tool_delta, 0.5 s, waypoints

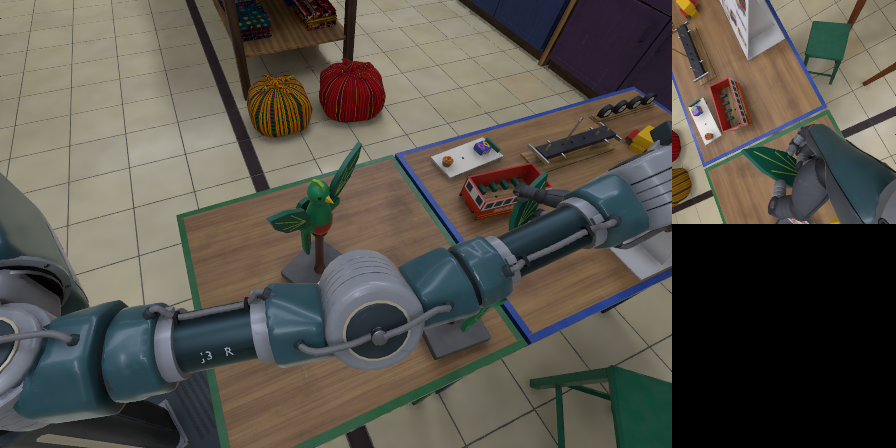R 324 455 365, -45 57 69, 62 75 -21, 22, tips 16 21 106, 17 72 107, 6 45 63, -10 43 56, -22 41 51. Base. Camera 748, 2 81 58, 100 -3 0

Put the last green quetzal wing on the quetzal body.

R480489439538547486485t501508498i501492497m500500500r500500500l501499501 B500500500
